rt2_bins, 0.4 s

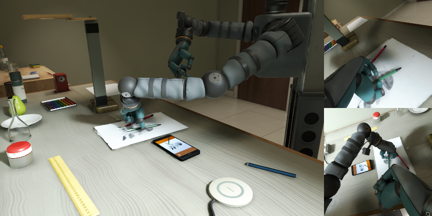R 362 164 193, -55 47 -69, 83 27 -49, 0, tips 21 44 81, 18 48 125, 6 44 74, -10 40 66, -22 39 60. L 529 218 7, -19 -11 -98, -49 87 0, 7, tips 18 -31 107, 18 -63 108, 7 -44 73, -10 -41 64, -21 -39 58. Camera 277 1013 363, 20 -93 -32, -98 -20 -4

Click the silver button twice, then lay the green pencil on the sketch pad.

0 128 128 128 128 128 128 255 128 128 128 128 128 128 128 128 128 128 128 128 128 128 128 114 124 178 128 128 128 235 128 128 128 128 128 128 128 128 128 128 129 130 128 128 129
